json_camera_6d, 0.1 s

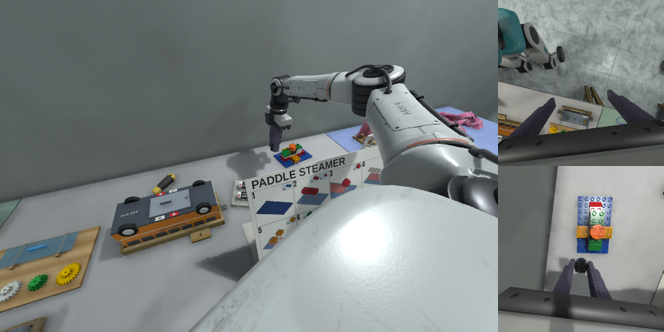R 111 -87 763, 0 73 69, 37 64 -68, 30. L -444 327 -19, 0 73 68, -74 46 -49, 128. Base. Head -42 43. Camera 530, 0 -73 -68
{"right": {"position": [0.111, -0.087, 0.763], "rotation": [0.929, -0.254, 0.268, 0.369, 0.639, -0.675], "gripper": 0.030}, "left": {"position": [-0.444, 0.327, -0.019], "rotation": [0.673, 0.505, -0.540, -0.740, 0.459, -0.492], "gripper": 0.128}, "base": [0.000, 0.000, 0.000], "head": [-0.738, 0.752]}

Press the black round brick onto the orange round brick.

{"right": {"position": [0.153, -0.110, 0.745], "rotation": [0.912, -0.282, 0.297, 0.409, 0.627, -0.663], "gripper": 0.020}, "left": {"position": [-0.444, 0.327, -0.019], "rotation": [0.673, 0.505, -0.540, -0.740, 0.459, -0.492], "gripper": 0.128}, "base": [0.000, 0.000, 0.000], "head": [-0.737, 0.752]}
